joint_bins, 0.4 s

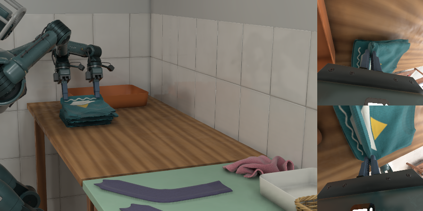R joints 128 -16 -115 83 -48 86 -97, 345 74 93, -1 -35 -94, -3 -94 35, 7. L joints 109 33 -106 91 -60 69 50, 491 74 93, -2 -35 -94, -2 -94 35, 7. Torso joints 251. Base. Camera -80 -2265 562, 34 92 -21, 94 -35 1

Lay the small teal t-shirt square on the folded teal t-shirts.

113 120 134 117 115 138 136 15 126 137 123 134 129 121 121 15 128 128 128 128
